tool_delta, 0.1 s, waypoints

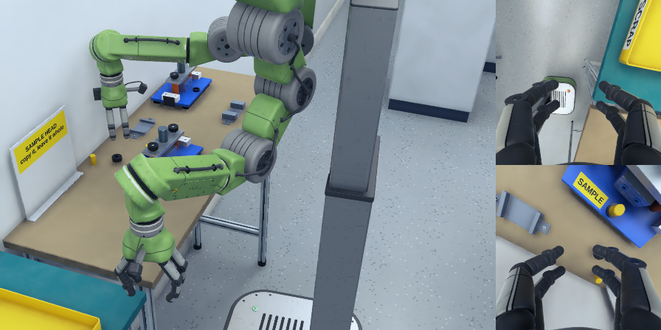R -347 880 1429, 1 100 1, 25 1 -97, 43, tips 18 -29 147, 18 30 146, -18 30 146, -18 -30 146. L -166 850 806, 0 100 0, -99 0 17, 60, tips 18 38 147, 18 -38 147, -18 -38 147, -18 38 147. Base. Camera 1836, 1 57 82, 100 -2 0

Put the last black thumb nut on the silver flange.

R466547514500499506501t500501500i500499500m500500500r500500500 L500500500500500500501i500500500m500500500r500500500 B500500500
